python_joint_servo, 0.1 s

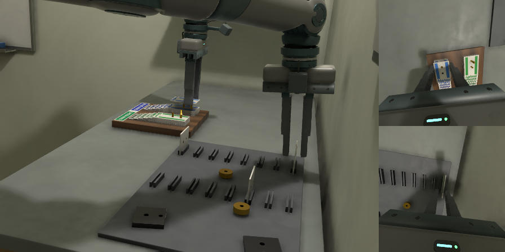R joints 88 42 -96 59 -92 80 -38, 763 -456 59, 7 -5 -100, 81 -58 9, 22. L joints 93 2 -105 66 -81 77 -152, 688 -53 65, 0 0 -100, -57 -82 0, 50. Torso joints 782. Base. Camera 292 -1109 338, 33 89 -30, 94 -33 6
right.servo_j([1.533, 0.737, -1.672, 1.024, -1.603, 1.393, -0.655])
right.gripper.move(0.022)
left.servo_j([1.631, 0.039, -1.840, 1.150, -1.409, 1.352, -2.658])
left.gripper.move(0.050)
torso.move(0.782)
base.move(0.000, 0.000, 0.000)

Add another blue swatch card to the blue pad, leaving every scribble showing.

right.servo_j([1.520, 0.735, -1.673, 1.021, -1.605, 1.378, -0.655])
left.servo_j([1.615, 0.037, -1.847, 1.145, -1.420, 1.338, -2.659])
left.gripper.move(0.044)
